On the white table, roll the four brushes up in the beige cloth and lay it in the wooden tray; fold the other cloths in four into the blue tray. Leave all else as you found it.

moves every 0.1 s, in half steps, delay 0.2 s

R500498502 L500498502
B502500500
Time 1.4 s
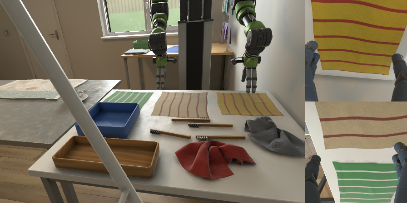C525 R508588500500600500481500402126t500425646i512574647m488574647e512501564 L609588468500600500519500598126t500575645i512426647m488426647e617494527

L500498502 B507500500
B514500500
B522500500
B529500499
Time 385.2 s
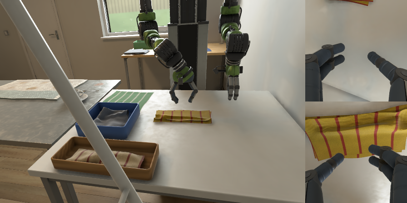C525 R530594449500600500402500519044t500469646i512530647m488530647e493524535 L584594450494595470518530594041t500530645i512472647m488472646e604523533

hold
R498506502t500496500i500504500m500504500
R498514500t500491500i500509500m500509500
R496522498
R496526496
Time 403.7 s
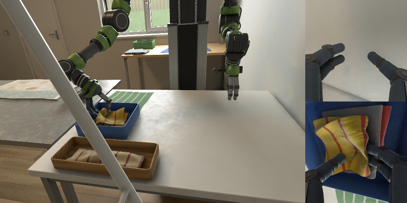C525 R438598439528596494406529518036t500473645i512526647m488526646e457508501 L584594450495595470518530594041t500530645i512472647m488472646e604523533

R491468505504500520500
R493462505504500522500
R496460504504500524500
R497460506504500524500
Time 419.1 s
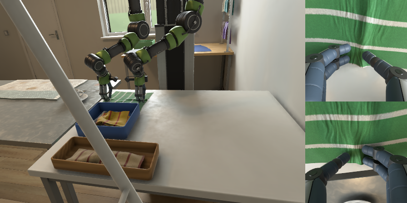C525 R427610510500600500473500404018t500482646i512517646m488518646e479523551 L478610496500600500527500596018t500519646i512483647m488483646e545516508

Rt500505500i500496501m500497501 Lt500495500i500505500m500504500
Rt500505500i500496501m500497501 L504506502t500494500i500505500m500504501
Rt500505500i500496500m500496501 Lt500494500i500506500m500504501
Rt500505500i500495500m500496500 Lt500499499i500501499m500505500
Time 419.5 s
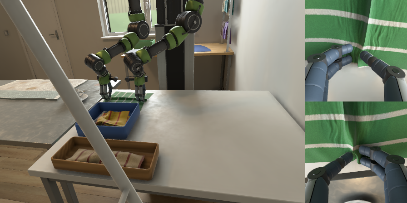C525 R427610510500600500473500404008t500487646i512512646m488513646e479523550 L478610496500600500527500596011t500514646i512486647m488487647e545516508

Rt500505500i500495500m500496500 L506506503m500506499
Rt500505500i500495500m500496500 Lm500506500
R502504502t500506500i500495500m500496500
Rt500502499i500494500m500495500 Lm500504501
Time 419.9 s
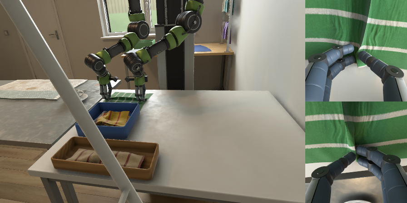C525 R427610510500600500473500404000t500491646i512508647m488510646e479523550 L478610496500600500527500596005t500513645i512487646m488493646e545516508

Rt500501499m500494500 Li500499501m500504501
R502504502i500498499 L504506502t500501500m500504500
Rm500493499 Lt500491497i500506498m500505497
Rt500512495i500491496m500493496 Lt500482491i500513494m500512493
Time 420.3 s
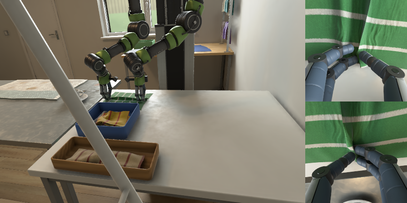C525 R427610510500600500473500404000t500490647i512506648m488507647e479523550 L478610496500600500527500596005t500514645i512487646m488498647e545516508

Rt500521489i500483492m500486492 Lt500476487i500518492m500517490
Rt500528484i500478489m500481489
R502504502 Lt500483491i500510496
Rt500526485i500479489
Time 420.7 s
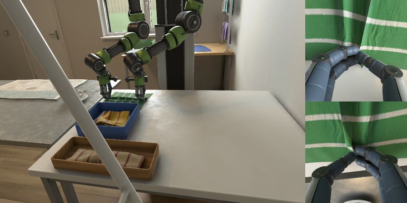C525 R427610510500600500473500404000t500491646i512505647m488506647e479523551 L478610496500600500527500596000t500507642i512497643m488498645e545516508

R502506502 Lt500483491
L504506502
R502504502
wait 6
R502506502
hold
R502504502
hold
hold
hold
R506498499498500502500 L508500499498500500500
R509492495494500501500 L513492493496500502500
R513486489492500501500 L517484488492500501500
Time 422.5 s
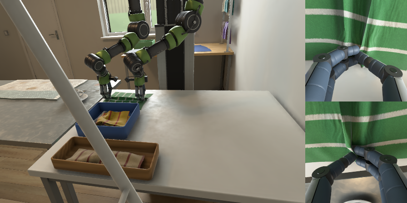C525 R427610510500600500473500404000t500492645i512505647m488506646e479523551 L478610496500600500527500596000t500506642i512497643m488498645e545516508

R515478485490500503500 L519478486490500501500
R518472482488500503500m500487493 L520472484488500503500i500509495m500518490
R520470482486500503500 L522470482488500503500
R518472480486500503500 L522470482488500503500
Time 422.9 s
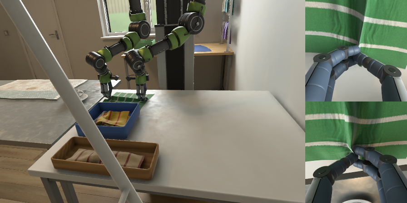C525 R429607508499600495473495404000t500495644i512505647m488499644e481523554 L481607493499600495527505596000t500504641i512498643m488498646e551518510

R520474482488500503500 L518472482488500503500
R516476483490500503500 L515476485488500501500
R513480487492500501500 L513480487490498501500
R509488493 L509486493
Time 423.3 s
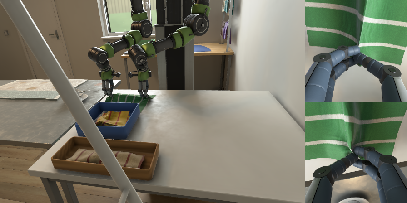C525 R432602504497599487473487405000t500495644i512505647m488499644e484522557 L484602490497599488527513596000t500504641i512498642m488498646e557520512

R504494496496500500500 L506494497
hold
hold
R502498502
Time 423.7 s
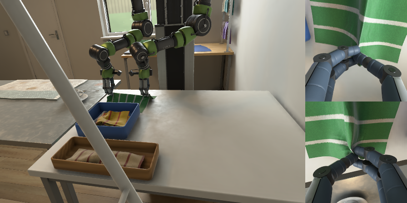C525 R433601503497599485473484405000t500495644i512505647m488499644e484522558 L485601489497599485526515595000t500504641i512498642m488498646e558521513

hold
R506494499 L506494497498500500500
R513488489496498502500 L513488489496500502500
R522480480494498501500 L522480480492500501500
R530474475490498503500 L530474475490500503500
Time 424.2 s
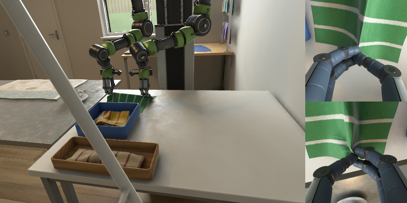C525 R434600502497599484474484405000t500495644i512505647m488499644e484522559 L485600488497599484526516595000t500504641i512498642m488498646e559521513

R535470471490498503500 L535468471488500503500
R541468468488498503500 L541466468488500503500
R544464464486498503500 L545466466486498503500
R550464462484498502500 L550464464486498503500
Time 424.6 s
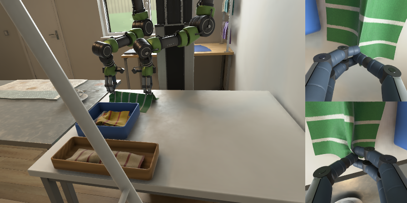C525 R439596497495598479475478406000t500495644i512505647m488499644e485521562 L490595483495597478526522594000t500504641i512498642m488498646e565522515

R554464463484498502500 L554464463484498502500
R558464461484498502500 L558464463482498502500
R562464462484498502500 L561464466482498502500
R566466464482498502500 L565466468482498504500
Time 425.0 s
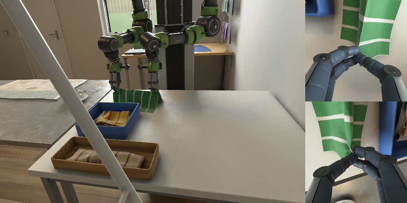C525 R448589490494595470477469408000t500495644i512505647m488499644e483520568 L499589476494595469524531592000t500504641i512498642m488498645e573523519

R570466464482498502500 L569468470484498504500
R573468467484498502500 L573470471484498502500
R575468467488496503500 L577470473488498503500
R577470467490496501500 L579470473490498503500
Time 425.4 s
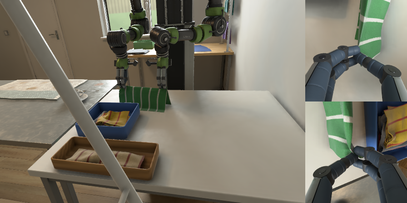C525 R459584483492592461478460411000t500495644i512505647m488499644e479519573 L510583470492591460522541589000t500504641i512498642m488498645e583524524

R579472467490496501500 L581472473490498503500
R581474469490498501500 L581476475490496501500
R583478472490498503500 L582480478490496501500
R583482476490496501500 L580484481492496501500
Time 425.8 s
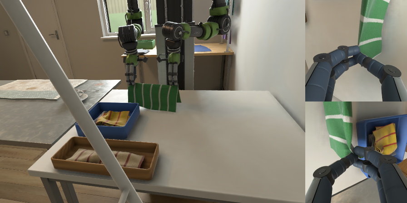C525 R472579477491589455481454413000t500495644i512505647m488499644e471519573 L524579465490589455520546586000t500504641i512498642m488499645e591523531

R578488479492496501500 L580488483492498501500
R576492481 L576492485
R572496483 L571496489498498500500
R570498484500498500500 L567498488
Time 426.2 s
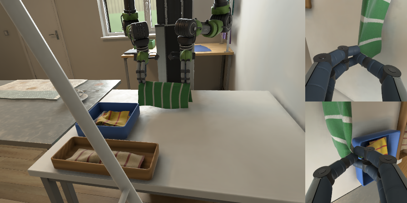C525 R486576473491587451483450415000t500495644i512504647m488499644e465520569 L538576462490587451518550585000t500504641i512498642m488499645e595521540

R564498486 L563498490500498500500
R559498487 L559498489
R553498489500498500500 L553498491498498502500m500515492
R547498492 L547498492
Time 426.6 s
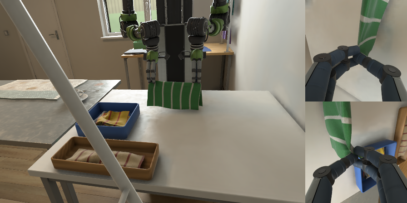C525 R497576470491587451483450415000t500495644i512504647m488499644e464522561 L549576460490587451518550585000t500503641i512498642m488501645e594520546

R535498493 L535500495
hold
R508500499 Li500509496
L502498502
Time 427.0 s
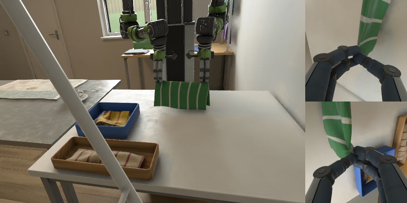C525 R504576469491587451484450415000t500495644i512504647m488499644e465523557 L555576458490586451517550585000t500503641i512498642m488501645e593519550

L500498502
hold
Lt500486492
hold
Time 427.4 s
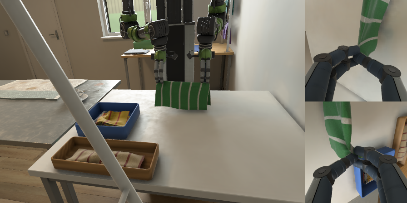C525 R504576469491587451484450415000t500495644i512504647m488499644e465523557 L555576458490586451517550585000t500503641i512498643m488501645e593519550

hold
L498500500
hold
hold
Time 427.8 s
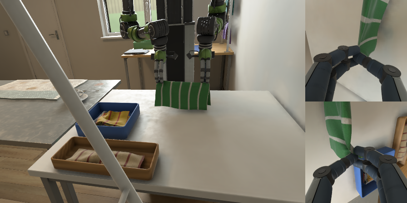C525 R504576469491587451484450415000t500495644i512504647m488499644e465523557 L555576458490586451517550585000t500503641i512498643m488501645e593519550

hold
R500498502
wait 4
R498506498502500500500 L500506498502500498500
R499514494 L500512496504500498500
R497520488504500498500 L499520492506498499500
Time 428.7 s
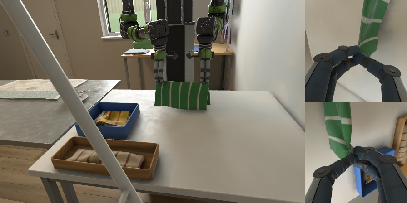C525 R504576469491587451484450415000t500495644i512504647m488499644e465523557 L555576458490586451517550585000t500503641i512498643m488501645e592519550

R497522486506500499500 L497522488508498499500
R496520482508500499500 L498522484508498499500
R496520480508500499500 L496520480508500499500
R496518476506500499500 L496518478508500499500
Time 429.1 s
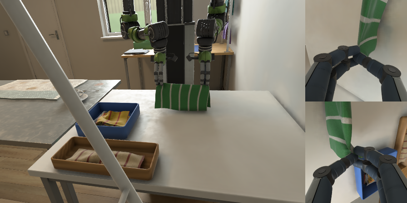C525 R504579467491588453484452414000t500495644i512504647m488499644e467523554 L555579457491588454516547587000t500503641i512498643m488501645e590520546

R495516471506500499500 L495514471506500499500
R493514465506500499500 L495514467506500499500
R492512461508500499500 L494512461506500499500
R492512459508500499500 L492512457508500499500
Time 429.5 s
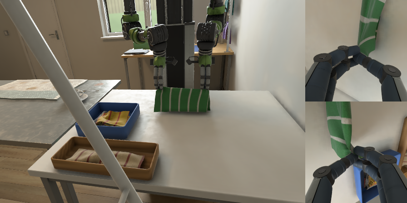C525 R503582462492590457483456412000t500495644i512504647m488499644e470524549 L554583452492590458517543589000t500503641i512498643m488501645e587522539

R492512457508500499500 L492512457508500499500
R492514457508500499500 L492514457508500499500
R492516459508500499500 L492516459508500497500
R492520461510500499500 L492520461510500497500
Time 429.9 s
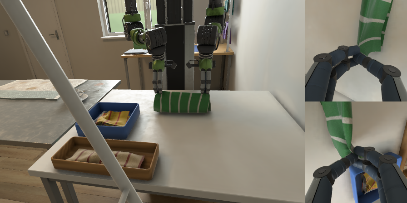C525 R501585455493592462483461409000t500495644i512504647m488499644e474524540 L553585445493592462517539591000t500503641i512498643m488501645e583523530

R491522463510500499500 L491522463510500497500
R491526463510500497500 L493526463512500499500
R493528463510500497500 L493530463510500499500
R493532465510500497500 L493532465510500497500
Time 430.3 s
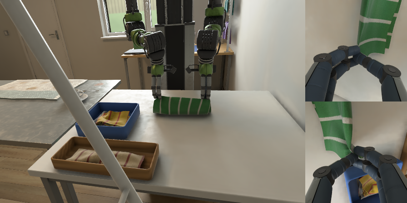C525 R500589448493594467483467407000t500495644i512504647m488499644e476523531 L552589438494594468518533593000t500503641i512498643m488501645e580524520

R493532465510500499500 L493532467510500497500
R493532467512500499500 L493530467512500497500
R493530467510500499500t500522487 L495530467512500499500
R493528467510500497500 L493528467510500499500
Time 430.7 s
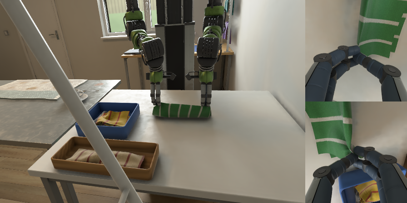C525 R499594442495596473482473405000t500495644i512504647m488499644e478521521 L550595432495596474518526595000t500503641i512498643m488501645e576523509

R495528469510500497500 L495528469508500499500
R495526469510500499500 L493526471508500499500
R495524471508500499500 L494524473508500499500
R494522473506500499500 L494522473508500499500
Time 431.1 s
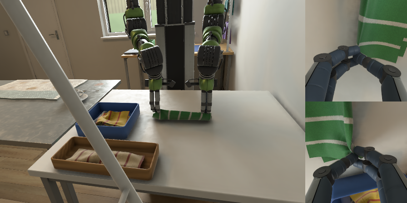C525 R498600436496598480482480404000t500495644i512505647m488499644e479517510 L549600426496598480518520596000t500503641i512498643m488501645e573521499

R494522475506500499500 L494520473506500499500
R494520477506500499500 L496518478506500499500
R496518480506500499500 L496518480506500499500
R496514482 L498516482506500499500
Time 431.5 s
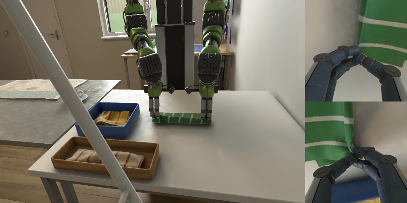C525 R497604431497599484482484403000t500495644i512505647m488499644e481513500 L548604421497599485518515597000t500503641i512498643m488501645e571517490

R497512486504500498500 L497512486
R497506492 L497506492
L498502498
hold
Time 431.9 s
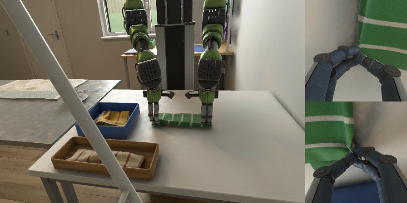C525 R496607428498599487482487402000t500495644i512505647m488499644e481508492 L548607418498599488518512598000t500503641i512498643m488501645e569514483

R500498504
hold
L500498502
Rt500518489i500484491m500491495 Lt500489494i500506497m500511493
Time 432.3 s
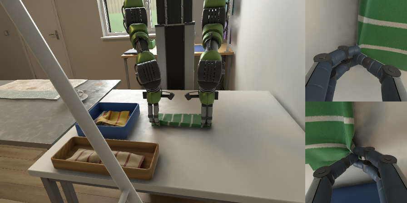C525 R496607427498599488482488402000t500495644i512505647m488499644e481507492 L548607418498599488519512598000t500503641i512498643m488501645e569514483

R500496502t500501497i500500497m500507500 L500496500t500503500i500493501m500496499
R500494500t500483501i500516500m500518502 L500494500t500520504i500479503m500483501
Rt500476502i500522501m500524503 L500492498t500525505m500478502
R498494500500502500500t500474503i500524501m500524503 L498492500t500521504i500481503m500478502
R498494500t500486501i500514500m500516501 L498492498m500484501
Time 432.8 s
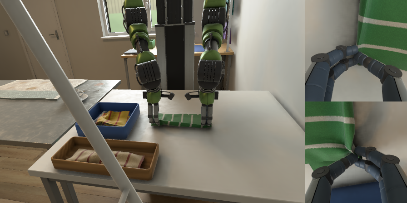C525 R496607427498599488482488402006t500487644i512512646m488510645e481507492 L548607417498599488519512598007t500513643i512487645m488492645e569514483

R500486500500504500500 L500488500
R502474502498508500500 L502484500498500500500
R504464502494512499500 L504478500496500502500
R504456502492516499500 L506474501494500501500
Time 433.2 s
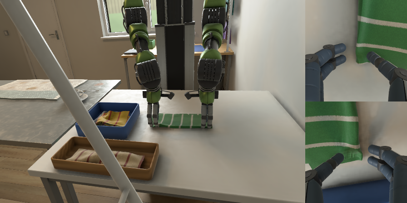C525 R496606427498599488480488403044t500469646i512530646m488529647e481508493 L548606417498599488519512598038t500528645i512473647m488473646e569514483

R506460503492520499500 L506470501492500501500
R506468503494524497500 L506470501492500501500
R508480501498526498500 L508472501492500501500
R508488501500528496500 L510474501492500501500
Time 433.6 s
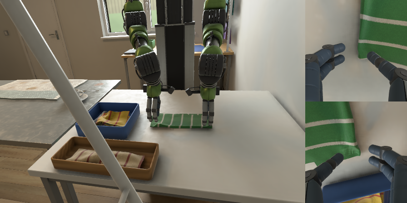C525 R497599427496599484471484406045t500469646i512530646m488530647e480513500 L549601417497599484518516597039t500529645i512473647m488472647e570517488

R510492499500530496500 L512476501492500501500
R512492503502532496500 L514478503492500501500
R514492503502534496500 L516478505492500501500
R514492503502536496500 L517480508492500501500
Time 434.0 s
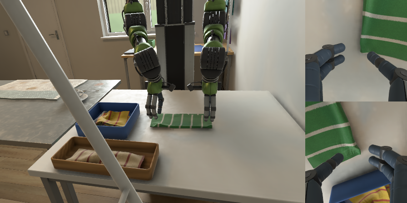C525 R499597426496599485455485412045t500468646i512530646m488530647e479513501 L550597416496598480518521596039t500529645i512473647m488472647e572518492

R516494503502536496500 L519480510492500501500
R518494506502536496500 L519480512
R520494506502538496500 L521480516494500501500
R521494508502538496500 L522480518492500501500
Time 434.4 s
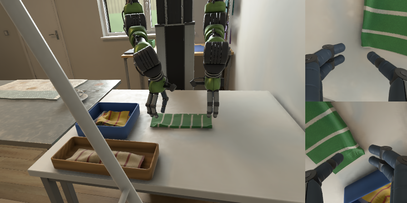C525 R501596427495599488437487423045t500468646i512530646m488530647e479514502 L553594417495597475518525595039t500529645i512473647m488472647e574520497

R523494508502540496500 L526482523
R523494510503538494500 L528482525492500501500
R525494510503538494500 L529484529492500501500
R525496510503538494500 L529484531
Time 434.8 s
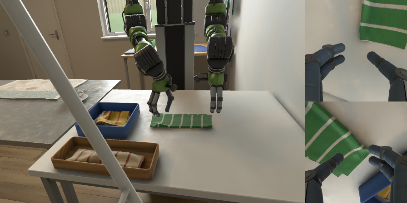C525 R505595428494599491421490440045t500468646i512530646m488530647e479515505 L557591420494596472518529594039t500529645i512473647m488472647e576522504

R527496511502540496500 L531486533494498499500
R527496511502540496500 L531486535494500501500
R529496511502538496500 L533488537492500501500
R529496513502536496500 L532488539492500501500
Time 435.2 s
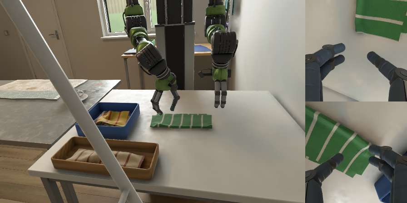C525 R509595429495600494409493459045t500468646i512530646m488530647e480517509 L563588425494595468517533593039t500529645i512473647m488472647e579523512

R531498515502536496500 L534490539492500499500
R529498515502536496500 L534490541494500499500
R529498513502534496500 L534492541494500501500
R529498513502532496500 L532494541494500501500
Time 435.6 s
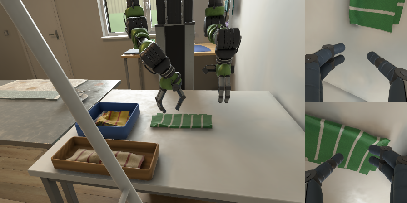C525 R515594431496600496402495480045t500468646i512530646m488530647e480518512 L569586431493593464517537591039t500529645i512473647m488472647e580524522

R529498513502530496500 L532496541494500501500
R527498513500528496500 L531496539
R527498513500526496500 L529496539496500500500
R525500512500524496500 L527496537496500500500
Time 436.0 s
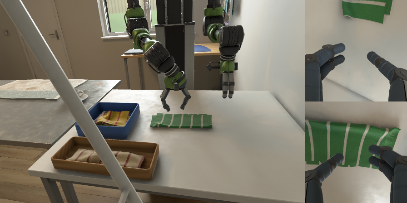C525 R520594433497600499400497500045t500468646i512530646m488530647e481519515 L574585438492592460517540590039t500529645i512473647m488472647e581523531

R523500512502522496500 L525498534494500499500
R521498510502520498500 L523498530
R515498507500516498500 L518500524
hold
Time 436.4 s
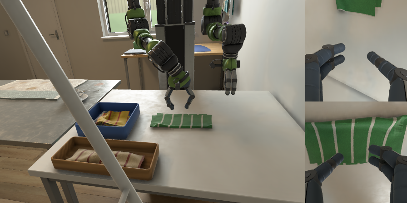C525 R524594435499600500401499514045t500468646i512530646m488530647e481520518 L579585444492590458517543589039t500529645i512473647m488472647e580522538

R502500504
R500500502500500500500
L500498502
hold
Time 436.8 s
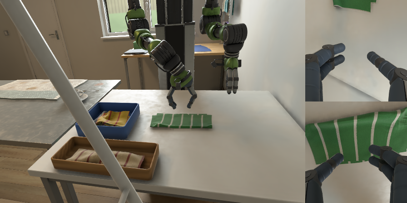C525 R526594435500600500402500519045t500468646i512530646m488530647e481520519 L581585446492590458517543589039t500529645i512473647m488472647e580522540

hold
hold
R498504504t500493500i500507500m500507500
R498512502
R498522502
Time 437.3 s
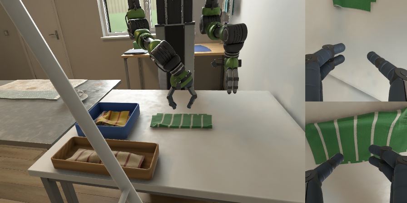C525 R526594435500600500402500519047t500467646i512531646m488531647e481520519 L581585446492590458517543589039t500529645i512473647m488472647e580522540

R498526502
R498530502
R496532502
R496534502
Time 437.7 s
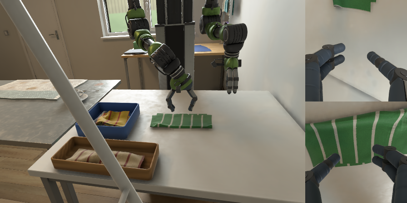C525 R525599435500600500402500519058t500462646i512537646m488537647e481520518 L581585446492590458517543589039t500529645i512473647m488472647e580522540

R496534502
R498532502
R498530502
R498526502
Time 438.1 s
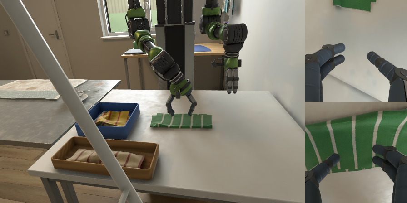C525 R525605435500600500402500519058t500462646i512537646m488537647e482519516 L581585446492590458517543589039t500529645i512473647m488472647e580522540

R498520500
R498512500
hold
hold
